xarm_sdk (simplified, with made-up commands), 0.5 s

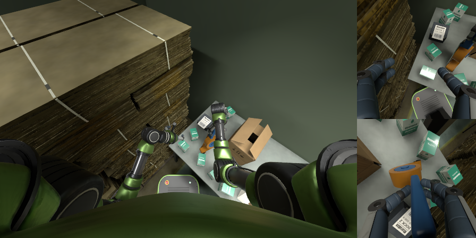R 454 -259 219, -32 21 -92, -18 94 28, 16, tips 0 -17 144, 12 16 146, -12 17 146. L 412 20 327, 57 -23 -79, -46 -88 -8, 85, tips 0 51 146, 12 -50 147, -12 -50 147. Base. Head 0 60. Camera 100 -1 1041, 50 0 -87, 0 -100 0
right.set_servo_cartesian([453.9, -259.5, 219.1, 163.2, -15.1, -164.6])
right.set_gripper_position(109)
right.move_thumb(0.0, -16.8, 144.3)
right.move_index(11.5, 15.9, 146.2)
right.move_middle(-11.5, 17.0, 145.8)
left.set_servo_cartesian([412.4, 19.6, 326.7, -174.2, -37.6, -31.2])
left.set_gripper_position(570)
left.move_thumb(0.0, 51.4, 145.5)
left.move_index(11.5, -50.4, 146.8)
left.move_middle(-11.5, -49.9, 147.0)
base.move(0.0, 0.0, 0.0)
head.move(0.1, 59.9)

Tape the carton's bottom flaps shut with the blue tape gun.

right.set_servo_cartesian([454.5, -259.7, 255.9, 163.3, -15.2, -164.6])
right.set_gripper_position(11)
right.move_thumb(0.0, 5.0, 134.0)
right.move_index(11.5, -2.4, 139.0)
right.move_middle(-11.5, 1.0, 139.8)
left.set_servo_cartesian([412.3, 19.9, 326.8, -174.2, -37.6, -31.2])
left.set_gripper_position(572)
left.move_thumb(0.0, 51.7, 145.5)
left.move_index(11.5, -51.0, 146.8)
left.move_middle(-11.5, -50.3, 147.0)
base.move(0.0, 0.1, 0.0)
